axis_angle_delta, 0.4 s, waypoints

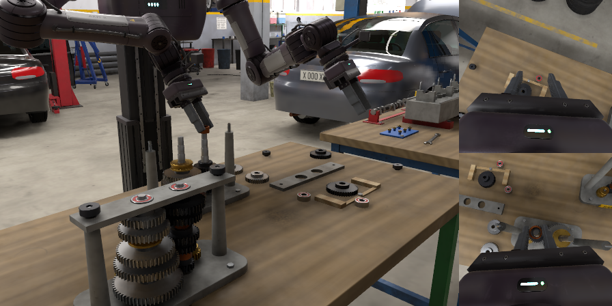R 371 -19 198, 50 25 -83, 45 -89 1, 26. L 593 303 245, 50 27 -82, 47 -88 0, 53. Base. Camera 1292 -513 439, -82 50 -29, 53 85 -1

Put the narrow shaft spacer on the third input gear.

right position: 0.0 -0.1 -5.2; rotation: 0.82 -0.24 0.52 0.2; gripper: 0.0
left position: 0.0 0.0 0.0
base: 0.0 0.0 0.0
